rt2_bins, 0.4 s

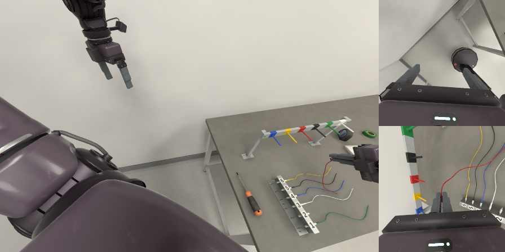R 638 -300 248, 46 44 -78, -48 -61 -63, 4. L 343 505 469, 0 0 -100, 0 -100 0, 110. Base. Camera 121 44 699, 56 37 -74, 55 -83 0

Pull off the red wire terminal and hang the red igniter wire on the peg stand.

0 160 149 170 158 92 130 254 128 128 128 128 128 128 0 128 128 128
